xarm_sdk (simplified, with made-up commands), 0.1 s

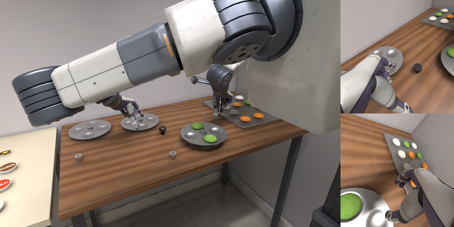R 465 -84 95, 0 0 -100, 65 -76 0, 66, tips 15 6 124, 24 88 125, 7 88 125, -10 40 66, -21 39 59. L 549 255 104, -21 -40 -89, -89 47 0, 72, tips 15 12 123, 15 -106 124, 6 -43 74, -10 -41 66, -21 -39 59. Base. Camera -208 463 484, 83 -38 -42, -43 -90 -3
right.set_servo_cartesian([464.6, -83.8, 95.0, -180.0, 0.1, 40.6])
right.set_gripper_position(587)
right.move_thumb(15.0, 6.4, 124.3)
right.move_index(24.2, 87.8, 125.0)
right.move_middle(6.6, 87.6, 124.9)
right.move_ring(-9.5, 39.9, 65.9)
right.move_little(-21.2, 39.2, 59.2)
left.set_servo_cartesian([548.5, 255.1, 103.5, 179.8, -26.9, -117.7])
left.set_gripper_position(634)
left.move_thumb(14.6, 12.1, 122.8)
left.move_index(15.2, -105.6, 123.7)
left.move_middle(6.0, -43.3, 74.5)
left.move_ring(-10.2, -40.5, 66.3)
left.move_little(-21.4, -39.4, 59.4)
base.move(0.0, 0.0, 0.0)

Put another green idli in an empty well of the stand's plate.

right.set_servo_cartesian([500.1, -122.8, 95.0, -180.0, 0.2, 41.0])
right.set_gripper_position(589)
right.move_thumb(15.0, 5.7, 124.3)
right.move_index(24.1, 88.5, 125.8)
right.move_middle(6.6, 87.7, 124.8)
right.move_ring(-9.5, 39.9, 66.0)
right.move_little(-21.0, 39.3, 58.6)
left.set_servo_cartesian([548.6, 255.0, 103.5, 179.9, -26.9, -117.7])
left.move_thumb(14.7, 12.5, 123.5)
left.move_index(15.4, -105.4, 124.1)
left.move_middle(6.0, -43.5, 75.1)
left.move_little(-21.0, -39.4, 59.5)
base.move(0.0, 0.1, 0.0)
